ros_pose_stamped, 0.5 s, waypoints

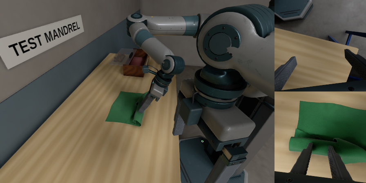R 520 -45 46, 39 -18 -90, -41 -91 0, 40. L 496 317 210, 0 0 -100, 0 100 0, 128. Base. Camera 654 477 519, -17 -80 -58, -98 20 0
right_pose: {position: {x: 0.5198, y: -0.0449, z: 0.0456}, orientation: {x: 0.953, y: -0.205, z: 0.216, w: 0.047}}
right_gripper: {position: 0.0403}
left_pose: {position: {x: 0.4961, y: 0.3167, z: 0.2096}, orientation: {x: 0.000, y: -1.000, z: 0.000, w: 0.000}}
left_gripper: {position: 0.1280}
base: {forward: 0.0000, left: 0.0000, turn_left: 0.000}

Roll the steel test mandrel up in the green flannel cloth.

right_pose: {position: {x: 0.5396, y: -0.0543, z: 0.0455}, orientation: {x: 0.880, y: -0.190, z: 0.425, w: 0.093}}
left_pose: {position: {x: 0.4971, y: 0.3166, z: 0.2093}, orientation: {x: 0.000, y: -1.000, z: 0.000, w: 0.001}}
base: {forward: 0.0004, left: 0.0006, turn_left: 0.000}
